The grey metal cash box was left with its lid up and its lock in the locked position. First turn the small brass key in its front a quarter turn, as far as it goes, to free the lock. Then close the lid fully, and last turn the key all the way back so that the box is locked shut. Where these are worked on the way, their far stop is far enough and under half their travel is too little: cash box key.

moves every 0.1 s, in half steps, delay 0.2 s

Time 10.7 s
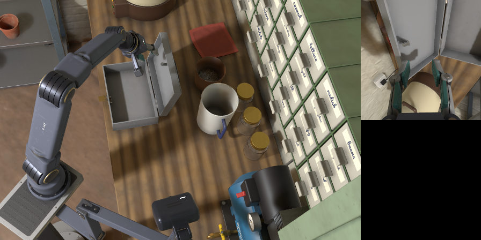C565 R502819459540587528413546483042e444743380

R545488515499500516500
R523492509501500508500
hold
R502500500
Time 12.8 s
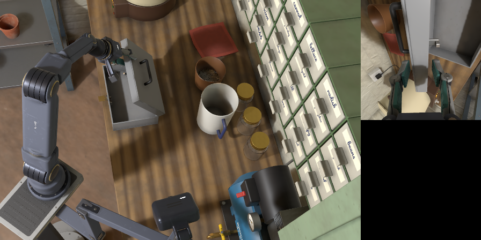C565 R480830458553579531421559483042e434741382

R459574493503502482500e488530565
R472568494505500484500
R480554497503500488500
R484542497503500490500
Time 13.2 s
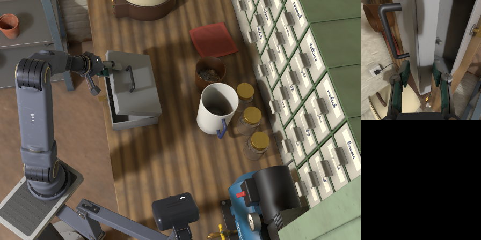C565 R468845455564570533431571485042e428746393

R484532495501500492500
R486522495502500494500
R488514495502500496500
R490514495500500498500
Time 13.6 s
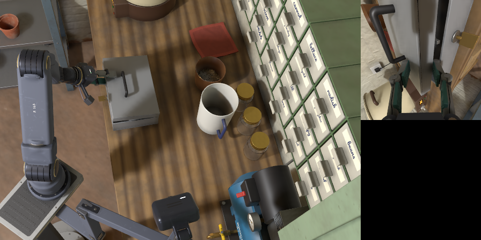C565 R464856454570563534437577487042e426752404

R490516495
R494510496
hold
hold
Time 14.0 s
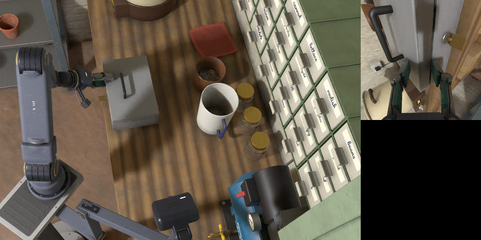C565 R461859453571561535440579487042e424754407

R484496493500500496471
R465496482501500492500
R462504470505496482500
R469514462508494471500
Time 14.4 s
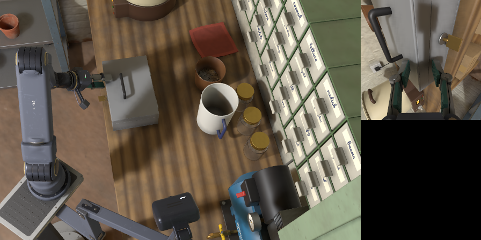C565 R460859452572560535440579487042e423755407

R471516460510492467500
R473516458510492465500
R475518460510492463500
R478520463508494465500e439594548
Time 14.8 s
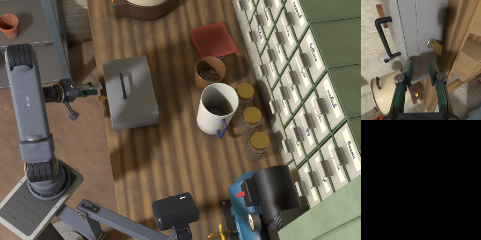C565 R452861444580543542457590490026e413762414

R484528475508494465500e459606549
R493534484508494467500e465614542
R501536492508494471500
R504532500507494478500
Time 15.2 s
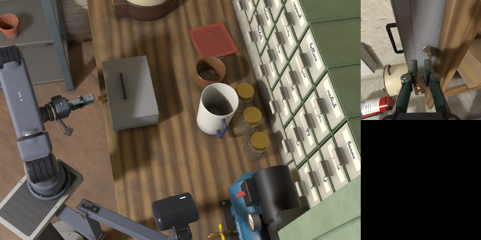C565 R448866437586517549483599495013e400783425

R504518500
R502506500500500498500
R500500500
hold
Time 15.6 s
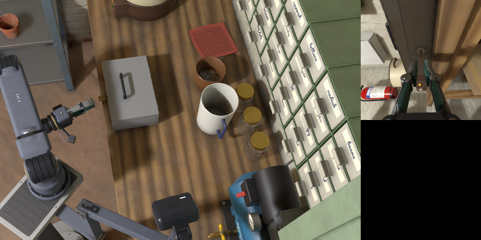C565 R448872436585500552500600500013e394801429

R502500502
R510500507
R521500513
R529500516
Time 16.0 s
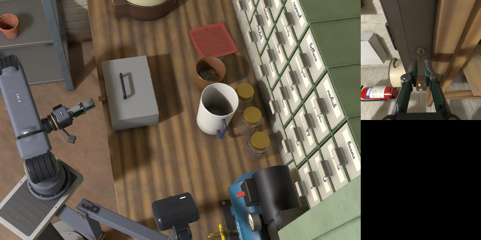C565 R448872436585500552500600500013e394801429

R531500518
R527500516
R521500513
R512500507
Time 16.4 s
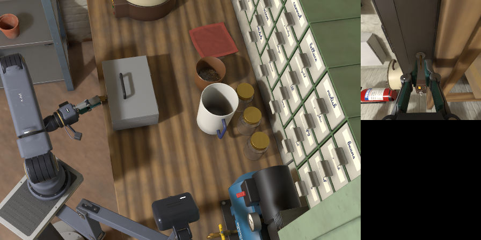C565 R454872439585500552500600500013e398801430

hold
hold
R500498500500500500487
hold
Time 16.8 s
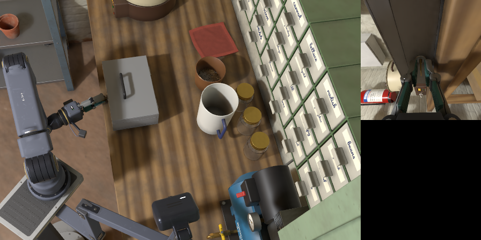C565 R457872441585500552500600500013e400800431

R500500500
hold
hold
hold
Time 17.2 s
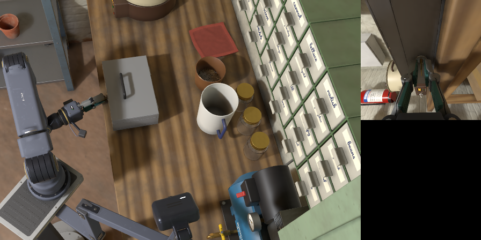C565 R457872441585500552500600500009e400800431

hold
hold
hold
hold
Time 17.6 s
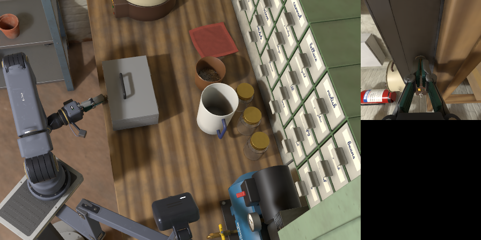C565 R457872441585500552500600500002e400800431

R500500500488500497500
R500498500476500494500
R500498500470500494500
R498498500465500492500
R498498500463498492500
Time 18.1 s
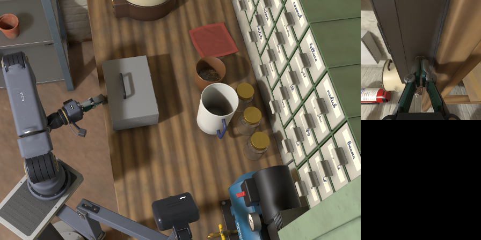C565 R457872441585503552502600491002e400798431

R498498500465498492500
R500498500465498492500
R498498500463500492500
R498498500465500492500
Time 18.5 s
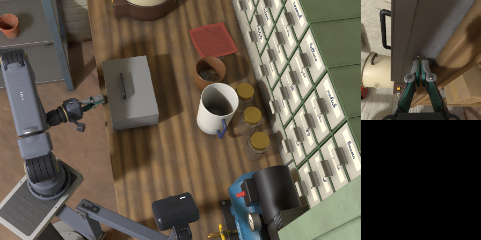C565 R457872441586513550507593465002e401792429

R500498500465498492500
R500498500465498492500
R500498500466500494500
R500500500466500494500
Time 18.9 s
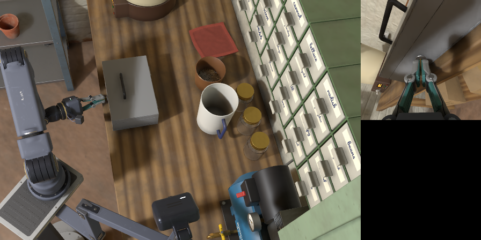C565 R457872441587521546512580441002e402787427

R500500500463498492500
R500500500463498492500
R500500500465500492500
R500500500465500492500
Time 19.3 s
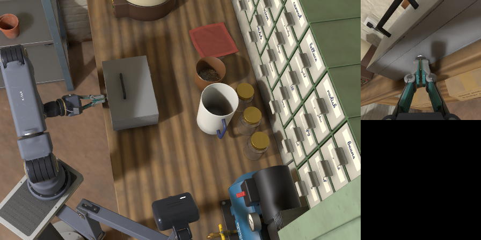C565 R457872442588527539516560422002e403782425

R500500500463500492500
R500500500463500492500
R500500500466500494500
R500500500466498494500
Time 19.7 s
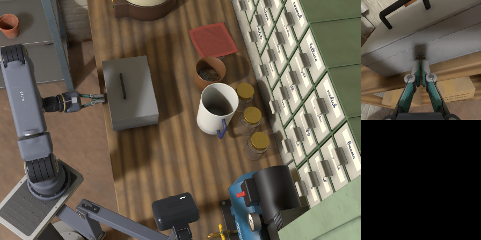C565 R457872442590532531519536408002e405779424

R500500500466498494500
R500500500468500494500
R500500500474500496519
hold
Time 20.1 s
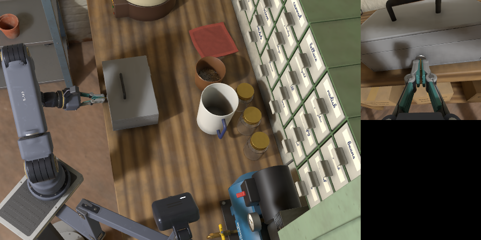C565 R457872442591534522520509402002e406778424

R500500500496498498500
hold
hold
hold
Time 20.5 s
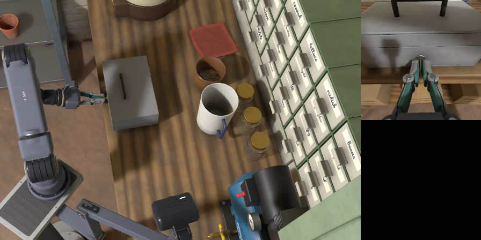C565 R457872442592534518520497402010e406778424

hold
hold
R484494497502500502540
R468484494504500504540
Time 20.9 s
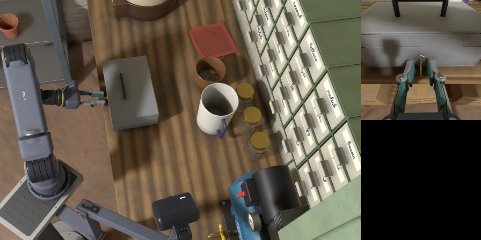C565 R457872442592534518520496402025e406778424

R457464493503500510540
R455446491499502518540
R457436493498500524540
R465436492496500526540
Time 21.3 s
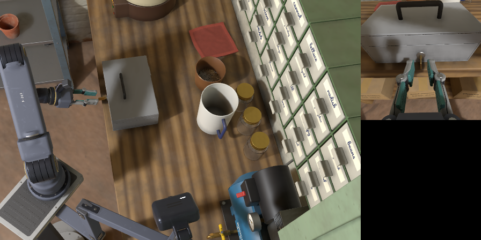C565 R449866440590539519521499402025e405772420

R476450494495502520540
R484466497497500512540
R492482499498500506540
R498496500500500502538
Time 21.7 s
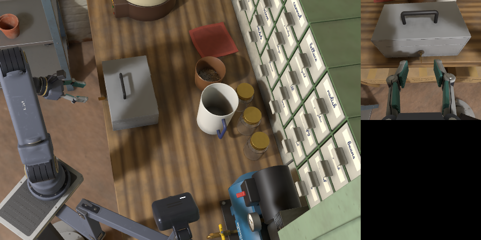C565 R442853439582554517520500402053e411755405

hold
hold
hold
hold
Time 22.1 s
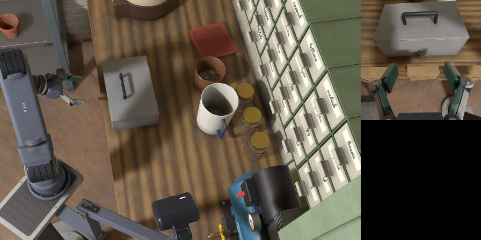C565 R442852439581556517521500402088e412752403

hold
hold
hold
hold
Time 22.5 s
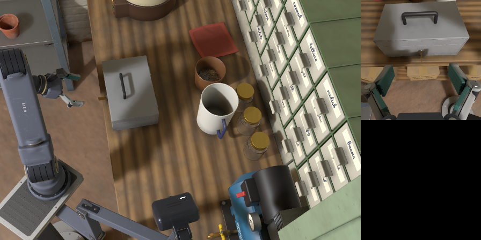C565 R442852439581556517521500402096e412752403

hold
hold
hold
hold
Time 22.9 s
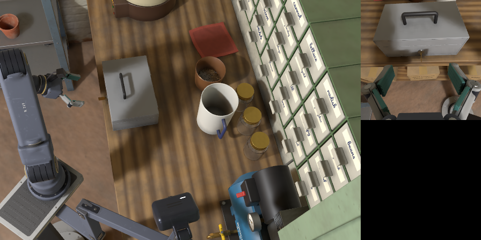C565 R442852439581556517521500402096e412752403

done
